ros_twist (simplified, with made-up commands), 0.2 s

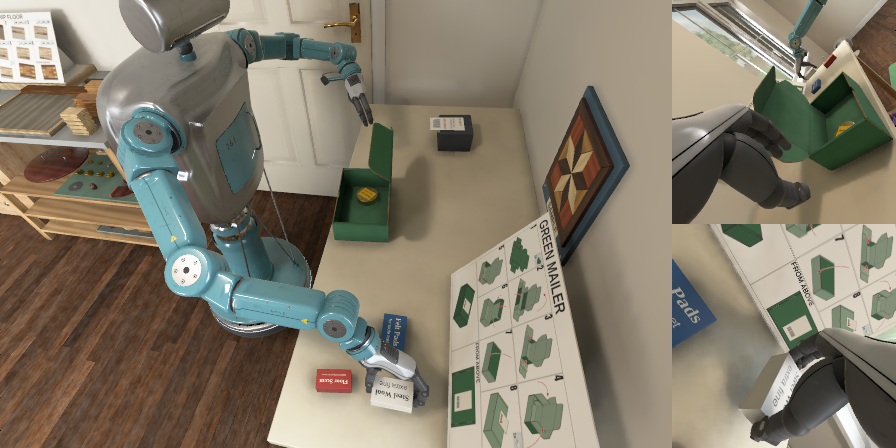R 653 -521 794, 0 -34 -94, 100 2 0, 74, tips 15 2 125, 21 91 126, 4 92 125. L 466 237 918, 34 -25 -91, -37 85 -37, 46, tips 15 -16 125, 21 -78 125, 4 -78 126. Base. Camera 665 -751 1561, -22 63 -74, 97 23 -10

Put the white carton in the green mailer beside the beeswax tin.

right_twist: {linear: {x: 0.000, y: 0.003, z: 0.034}, angular: {x: 0.00, y: 0.00, z: 0.00}}
right_gripper: {position: 0.060}
right_thumb: {thumb_x: 0.000, thumb_y: 0.000, thumb_z: 0.000}
right_index: {index_x: 0.000, index_y: 0.000, index_z: 0.000}
right_middle: {middle_x: 0.000, middle_y: 0.000, middle_z: 0.000}
left_twist: {linear: {x: 0.000, y: 0.000, z: 0.000}, angular: {x: 0.00, y: 0.00, z: 0.00}}
left_gripper: {position: 0.046}
left_thumb: {thumb_x: 0.000, thumb_y: 0.000, thumb_z: 0.000}
left_index: {index_x: 0.000, index_y: 0.000, index_z: 0.000}
left_middle: {middle_x: 0.000, middle_y: 0.000, middle_z: 0.000}
cmd_vel: {linear: {x: 0.000, y: 0.000}, angular: {z: 0.00}}
